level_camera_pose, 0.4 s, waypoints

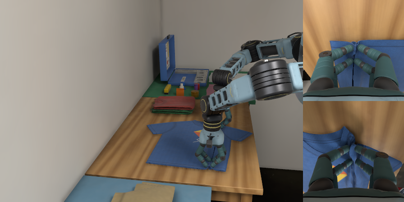R 290 610 1422, 0 100 0, 96 0 -27, 9, tips 19 -15 128, 19 10 126, -19 10 126, -19 -10 127. L 196 611 1084, 1 100 0, -96 1 27, 7, tips 19 16 127, 19 -7 125, -19 -8 125, -19 9 125. Base. Camera 624, -1 33 95, 100 3 0
R573653605500600500596500473009t500500500i500500500m500500500r500500500 L549653521501600500404501527007t500500500i500500500m500500500r500500500 B500500500

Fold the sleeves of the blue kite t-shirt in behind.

R573653605500600500596500473015t500499502i500506504m500505504r500496503 L549653521501600500404501527051t500519505i500474507m500470507r500526507
